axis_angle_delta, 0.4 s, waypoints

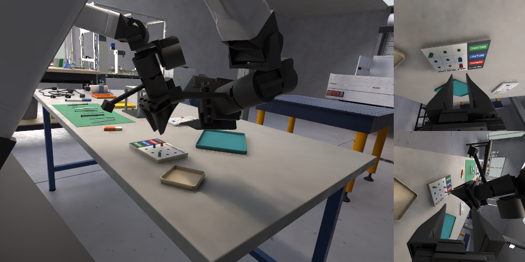R 446 -187 151, 21 90 -39, 15 36 92, 59. L 483 -55 70, 48 -2 -88, 9 100 3, 30. Camera 84 -553 241, 73 64 -26, 68 -73 9

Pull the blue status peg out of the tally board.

right position: 0.1 0.0 0.0
left position: -0.9 1.3 -4.2; rotation: -0.28 0.90 0.33 3.5
